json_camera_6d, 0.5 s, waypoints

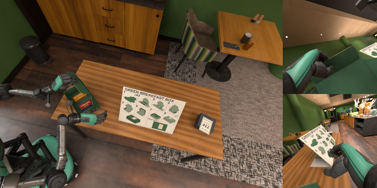R -259 110 914, 37 -25 89, 90 33 -28, 48, tips 15 15 124, 21 79 126, 4 78 125, -13 79 122, -27 81 109. L -430 -79 929, 79 -16 59, -39 60 70, 0, tips 16 -44 121, 21 -58 125, 4 -54 126, -13 -53 122, -27 -58 109. Base. Camera 1065, 9 -48 -87
{"right": {"position": [-0.259, 0.110, 0.914], "rotation": [0.219, -0.911, -0.351, 0.902, 0.326, -0.284], "gripper": 0.048, "thumb": [0.015, 0.015, 0.124], "index": [0.021, 0.079, 0.126], "middle": [0.004, 0.078, 0.125], "ring": [-0.013, 0.079, 0.122], "little": [-0.027, 0.081, 0.109]}, "left": {"position": [-0.430, -0.079, 0.929], "rotation": [0.465, 0.785, -0.410, -0.394, 0.598, 0.698], "gripper": 0.000, "thumb": [0.016, -0.044, 0.121], "index": [0.021, -0.058, 0.125], "middle": [0.004, -0.054, 0.126], "ring": [-0.013, -0.053, 0.122], "little": [-0.027, -0.058, 0.109]}, "base": [0.000, 0.000, 0.000]}

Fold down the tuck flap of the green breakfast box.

{"right": {"position": [-0.257, 0.109, 0.915], "rotation": [0.216, -0.914, -0.345, 0.901, 0.322, -0.289], "gripper": 0.048, "thumb": [0.015, 0.015, 0.124], "index": [0.021, 0.079, 0.125], "middle": [0.004, 0.079, 0.125], "ring": [-0.013, 0.079, 0.122], "little": [-0.027, 0.080, 0.109]}, "left": {"position": [-0.431, -0.066, 0.956], "rotation": [0.463, 0.800, -0.380, -0.250, 0.530, 0.811], "gripper": 0.000, "thumb": [0.018, -0.061, 0.114], "index": [0.020, -0.047, 0.121], "middle": [0.005, -0.046, 0.122], "ring": [-0.012, -0.049, 0.120], "little": [-0.027, -0.055, 0.109]}, "base": [0.000, 0.000, 0.000]}
